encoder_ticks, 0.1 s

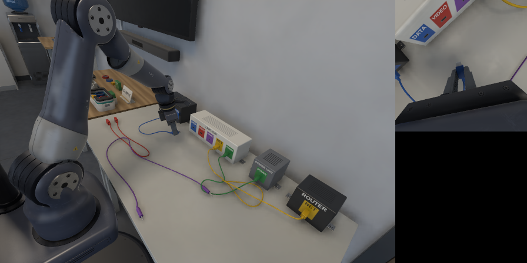R joints -20 33 92 -13 45 51, 515 131 73, 23 -9 -97, -38 -93 0, 17. Torso joints 389. Base. Camera 95 -448 550, 58 60 -55, 76 -65 10
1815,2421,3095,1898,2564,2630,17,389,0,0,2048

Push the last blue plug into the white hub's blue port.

1842,2451,3050,1954,2547,2390,9,389,0,0,2048
